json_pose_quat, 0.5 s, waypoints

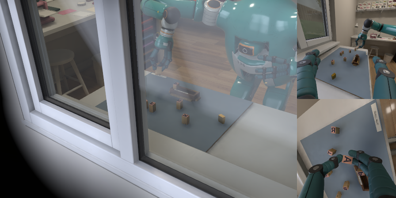R 491 -287 876, 25 -17 -95, -92 28 -29, 15, tips 0 -17 145, 12 13 145, -12 18 147. L 481 168 989, 33 -94 -7, -95 -32 -2, 126, tips 0 75 145, 12 -74 147, -12 -74 147. Camera 1596 551 1521, -67 -55 -50, -61 79 -5
{"right": {"position": [0.491, -0.287, 0.876], "rotation": [0.050, -0.582, 0.799, -0.143], "gripper": 0.015, "thumb": [0.000, -0.017, 0.145], "index": [0.012, 0.013, 0.145], "middle": [-0.012, 0.018, 0.147]}, "left": {"position": [0.481, 0.168, 0.989], "rotation": [0.390, 0.591, -0.431, 0.559], "gripper": 0.126, "thumb": [0.000, 0.075, 0.145], "index": [0.012, -0.074, 0.147], "middle": [-0.012, -0.074, 0.147]}}

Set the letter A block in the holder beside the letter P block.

{"right": {"position": [0.488, -0.254, 0.876], "rotation": [0.115, -0.307, 0.944, -0.040], "gripper": 0.014, "thumb": [0.000, -0.016, 0.145], "index": [0.012, 0.015, 0.146], "middle": [-0.012, 0.015, 0.146]}}
